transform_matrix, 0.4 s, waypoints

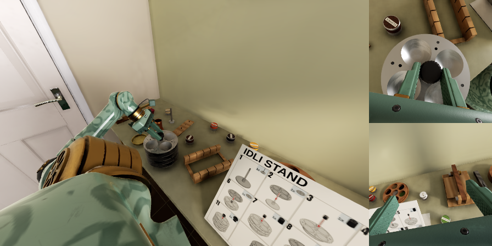R 440 -296 455, 85 18 -50, 22 -98 1, 110. L 265 516 168, 51 -33 -79, -55 -83 -1, 33. Base. Head 59 34. Camera 134 75 537, 43 70 -56, 85 -52 0
right matrix: 0.485 0.216 0.847 0.440 0.112 -0.976 0.185 -0.296 0.867 0.006 -0.498 0.455; gripper: 0.110
left matrix: 0.660 -0.550 0.512 0.265 -0.442 -0.835 -0.329 0.516 0.608 -0.009 -0.794 0.168; gripper: 0.033
base: 0.000 0.000 0.000
head: 1.022 0.599

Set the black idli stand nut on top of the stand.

right matrix: 0.486 0.216 0.847 0.440 0.113 -0.976 0.185 -0.296 0.867 0.006 -0.498 0.455
left matrix: 0.659 -0.550 0.513 0.266 -0.442 -0.835 -0.327 0.515 0.608 -0.011 -0.794 0.167; gripper: 0.023
head: 1.021 0.598
